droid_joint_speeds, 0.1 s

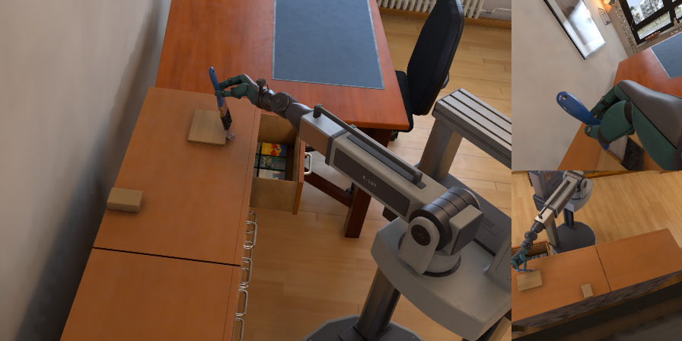R joints 90 86 101 44 -13 33, 120 -795 164, 71 -64 -30, -67 -75 2, 17, tips 15 27 125, 20 58 122, 4 59 122, -8 29 71, -17 31 62. Torso joints 694. Camera 1129 422 1360, -50 -51 -70, -76 64 9

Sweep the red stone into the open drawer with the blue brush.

[0.02, -0.05, -0.005, -1.71, 0.28, 1.82, 0.98, 0.000, 0.000, 0.000, 0.000, 0.000, 0.000, 0.000, 0.000, 0.000, 0.000, 0.000, 0.000, 0.000, 0.000, 0.000, 0.000]
